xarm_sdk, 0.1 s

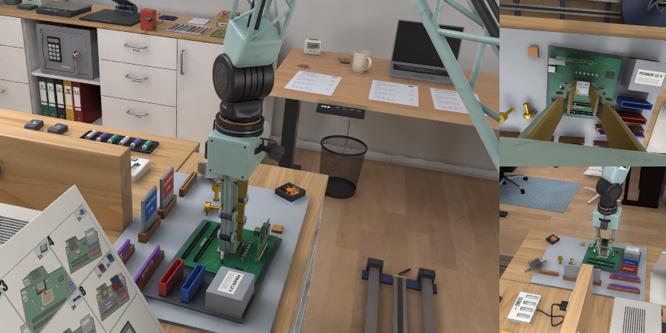R 502 -502 59, 0 0 -100, 7 100 0, 31. Base. Camera 290 388 682, 18 -87 -45, -97 -24 7
arm.set_servo_cartesian([502.4, -501.8, 59.4, 180.0, 0.2, 175.9])
arm.set_gripper_position(152)
base.move(0.0, 0.0, 0.0)

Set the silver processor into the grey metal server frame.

arm.set_servo_cartesian([502.4, -501.8, 53.4, 180.0, 0.2, 175.9])
arm.set_gripper_position(137)
